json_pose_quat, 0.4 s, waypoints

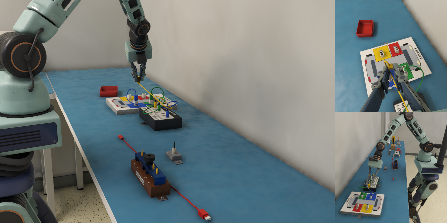R 536 397 151, 24 54 -81, 97 -21 14, 13. Base. Camera -88 -997 479, 46 84 -30, 88 -48 2
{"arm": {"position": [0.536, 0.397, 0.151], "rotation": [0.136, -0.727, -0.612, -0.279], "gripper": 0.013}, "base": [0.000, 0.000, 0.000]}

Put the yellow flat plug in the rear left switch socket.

{"arm": {"position": [0.540, 0.480, 0.109], "rotation": [0.210, -0.714, -0.624, -0.239], "gripper": 0.000}}
